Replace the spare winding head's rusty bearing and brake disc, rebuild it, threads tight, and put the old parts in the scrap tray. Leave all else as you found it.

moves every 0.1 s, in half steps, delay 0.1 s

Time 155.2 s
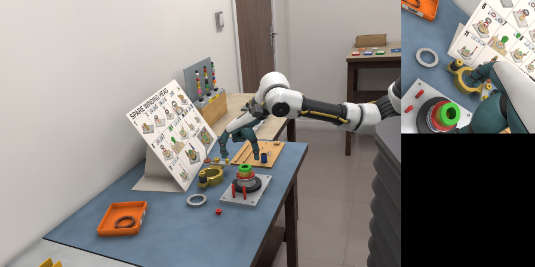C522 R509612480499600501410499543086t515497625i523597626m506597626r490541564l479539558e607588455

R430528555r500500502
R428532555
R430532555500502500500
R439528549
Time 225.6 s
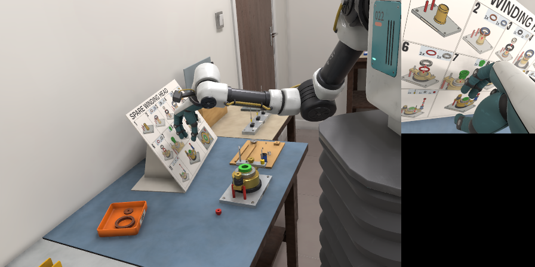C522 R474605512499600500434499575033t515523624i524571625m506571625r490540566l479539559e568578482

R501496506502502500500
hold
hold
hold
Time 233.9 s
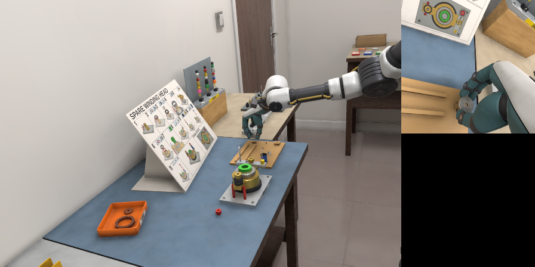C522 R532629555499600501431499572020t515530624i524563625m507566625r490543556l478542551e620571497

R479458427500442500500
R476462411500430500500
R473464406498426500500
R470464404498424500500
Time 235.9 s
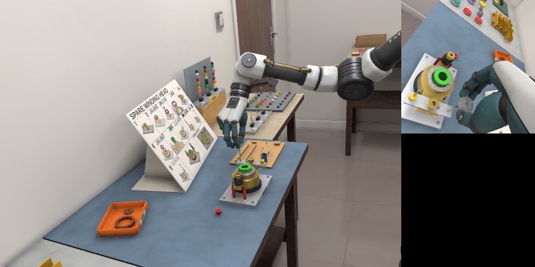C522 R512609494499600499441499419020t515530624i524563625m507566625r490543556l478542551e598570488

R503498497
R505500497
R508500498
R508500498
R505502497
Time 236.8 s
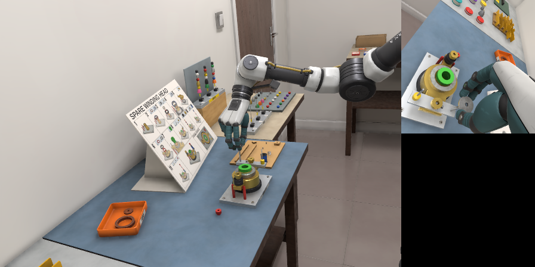C522 R513611493499600499441499419020t515530624i524563625m507566625r490543556l478542551e599571488

R502500498
hold
hold
hold
R502510498
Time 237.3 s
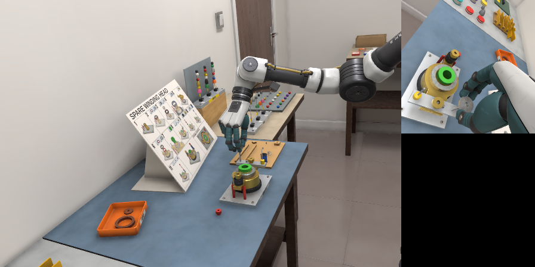C522 R513612493499600499441499419020t515530624i524563625m507566625r490543556l478542551e599571488

R502526498
R502542498
R502546498
R503538497
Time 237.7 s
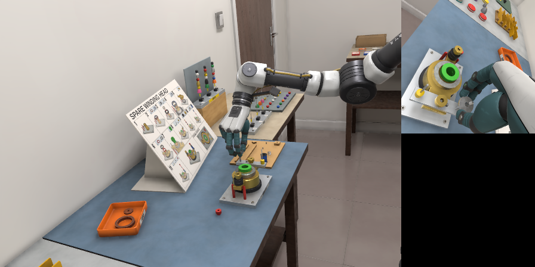C522 R513619493499600499441499419020t515530624i524563625m507566625r490543556l478542551e599573485

R502524498t500507498i500497499m499497499
R502510498t500502500i500499500m500499500
Rt500499500i500501500m500501500
Rt500497500i500503500m501503500
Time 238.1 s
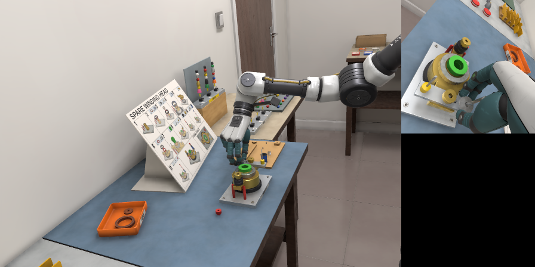C522 R513624493499600499441499419021t515529624i524563626m506566625r490543556l478542551e598573484

R502494500t500495500i500505500m500505500
R502484500t500494500i500508500m500506500r500498504l500499504
R502468498t500496500i500506500m500502500r500499504l500499503
R503442497i500503500r500498507l501498505
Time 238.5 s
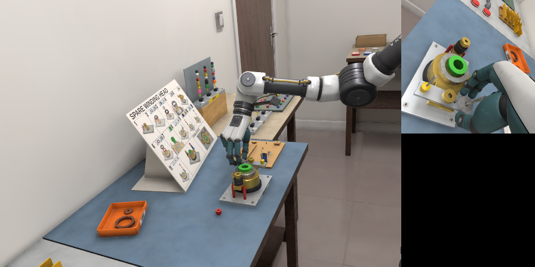C522 R513622494499600499441499419032t515524624i524570626m506572625r490542558l478541553e599573485

R503422497l500500503
R504414499r500500504l500500503
R507422503500502500500t500501500i500499500r500500504l501499504
R515452513500508500500t500506499i500497499m500498499r500500502l501499503
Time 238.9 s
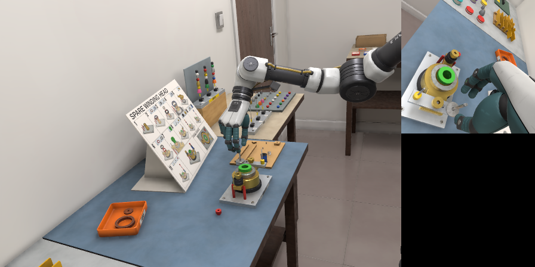C522 R513608494499600500441499419034t515523624i524571626m507571625r490541564l478540557e600569490

R526490525498514500500t500502500i500497500m500497500r500499502
R539526538498520500500t500504500m500498500r500499500
R549548546500524500500t500499500
R555562553500528500500t500499500
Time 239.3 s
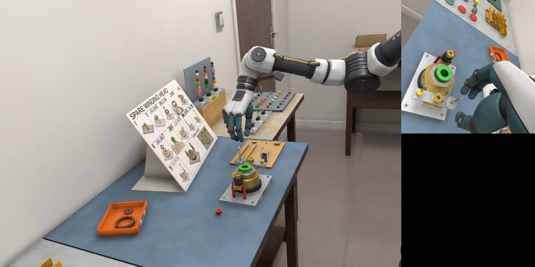C522 R519608500499600499432499427027t515527624i524568625m507569625r490540566l479539559e612567498

R556564555500528500500
R553560554500528500500
R548554549500524500500
R534540533500518500500
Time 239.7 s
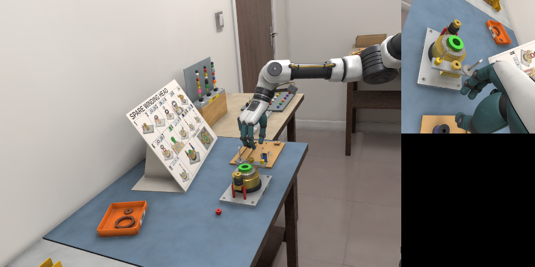C522 R530621511499600499419499441028t515525624i524568625m507569625r490540566l479539559e625564504

R523524519502512500500
R512510508
hold
hold
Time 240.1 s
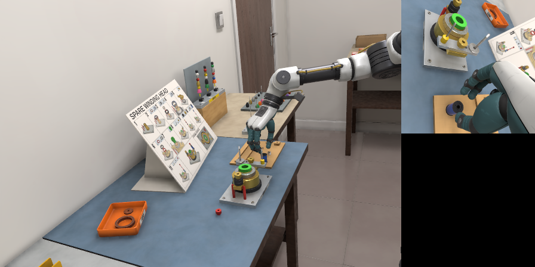C522 R534626515499600500415499447028t515525624i524568625m507569625r490540566l479539559e628563505

hold
hold
R500498498
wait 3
R502504498
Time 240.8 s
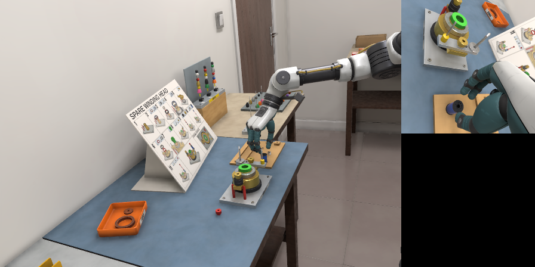C522 R534627515499600500415499447028t515525624i524568625m507569625r490540566l479539559e628563505

R502512498
R502522498
R502526498
R502522498
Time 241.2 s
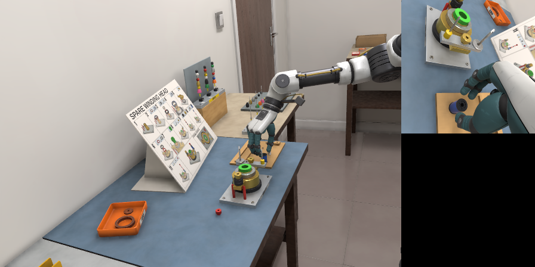C522 R535631515499600500415499447028t515525624i524568625m507569625r490540566l479539559e627566502

R500514498t500505500i500495500m500495500
Rt500510500m500490500
Rt500507500i500494500m500493500
Ri500494500m500495500
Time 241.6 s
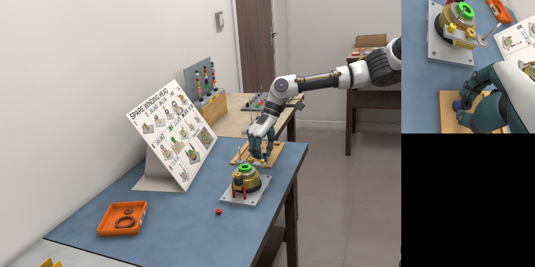C522 R534633515499600500415499447016t515531625i524563626m507562625r490540566l479539559e626567501

R502498498i500498499m500499499
Rt501507497i499497498m499497498r500501498l500500499
Rt501510497r500500497l500500497
Rt501509497r500500497l501500497
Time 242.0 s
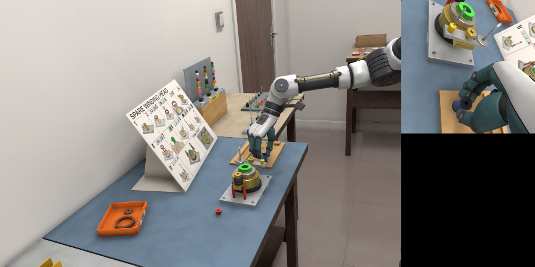C522 R534633515499600500415499447015t515532624i524562625m506561625r490540564l479539558e626567501

Rt501508498i499496499m500496499r500500497
Ri499495499r500500497l501501498
R502494498t500507498r500500497l500500498
R502490498
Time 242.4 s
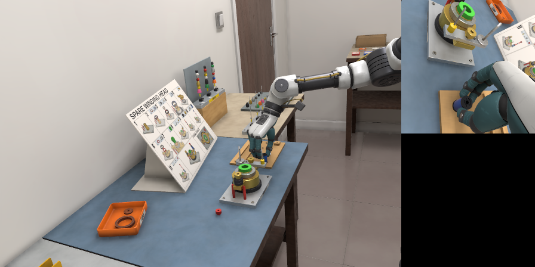C522 R534633515499600500415499447014t515533624i524562625m506561625r490540561l479540555e626567501

R500484498r500501497l500500498
R500476498
R496460493
R488438484r499501498l500501498
